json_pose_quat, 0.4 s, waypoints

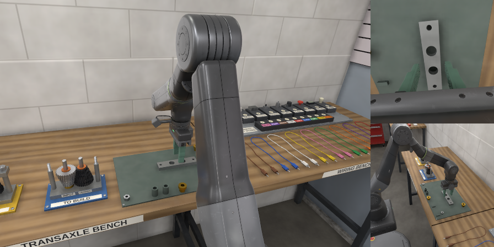R 572 -82 44, 0 0 -100, 100 -3 0, 46. Base. Camera -138 215 564, 82 -36 -45, -38 -92 6
{"arm": {"position": [0.572, -0.082, 0.044], "rotation": [0.001, 0.718, 0.696, 0.000], "gripper": 0.046}, "base": [0.000, 0.000, 0.000]}

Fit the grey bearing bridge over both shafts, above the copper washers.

{"arm": {"position": [0.572, -0.078, 0.015]}}
